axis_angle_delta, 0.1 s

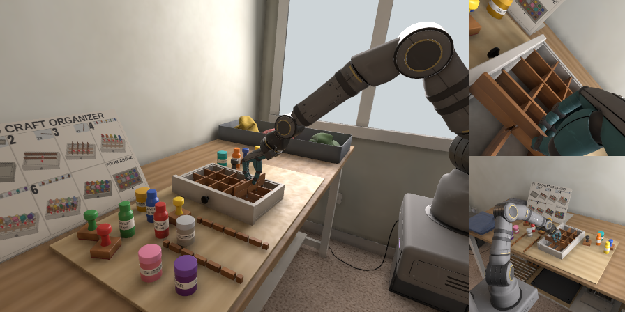R 577 38 85, -1 -3 -100, 99 -12 -1, 0, tips 12 33 104, 17 44 104, 3 45 105. Base. Camera 240 722 421, 48 -82 -32, -85 -52 4

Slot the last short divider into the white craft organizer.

position: 0.0 0.1 -0.2; rotation: 0.95 -0.04 0.31 0.1; gripper: 0.0; thumb: 0.1 1.5 -0.6; index: -0.1 -1.0 -0.5; middle: 0.0 -0.4 -0.2
base: 0.0 0.0 0.0
